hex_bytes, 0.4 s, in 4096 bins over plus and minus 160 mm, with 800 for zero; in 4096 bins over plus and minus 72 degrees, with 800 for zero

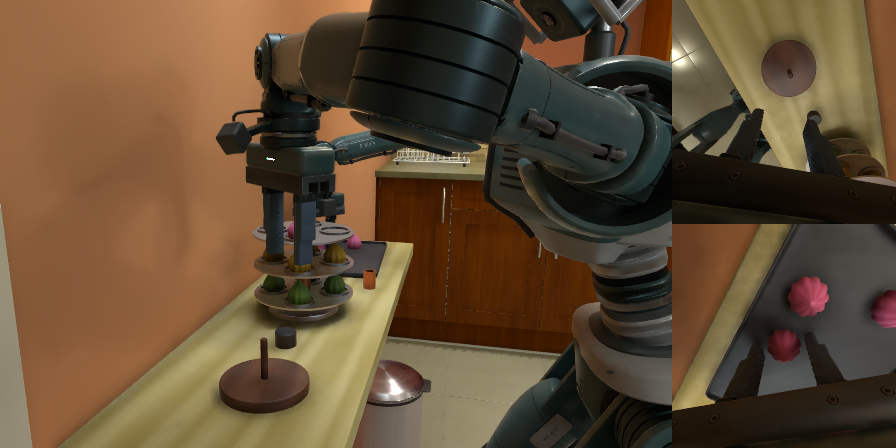R -36 301 1145, 0 100 -2, 82 1 57, 46. L -55 158 591, -1 100 1, -66 -2 75, 46. Base. Camera 1188, 0 21 98, 100 -1 0

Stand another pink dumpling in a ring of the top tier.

800800800800800800AE1800800800800800800955800800800
